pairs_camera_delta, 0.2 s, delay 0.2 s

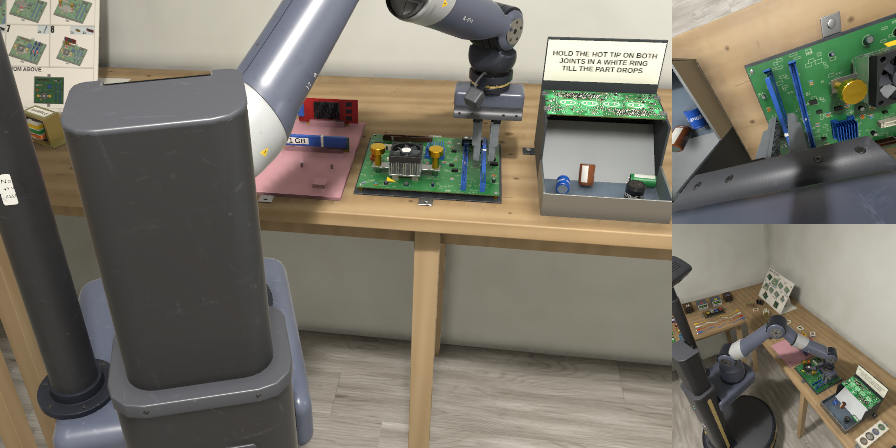R 256 -123 1290, 3 83 55, -98 -7 17, 14. Base. Camera 1469, -3 -83 -55

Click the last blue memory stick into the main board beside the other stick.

position x=-32 y=-35 z=-10 rotation rx=-0.3 ry=-8.0 rz=-5.3 | base forward=+0 left=+0 turn_left=+0.0
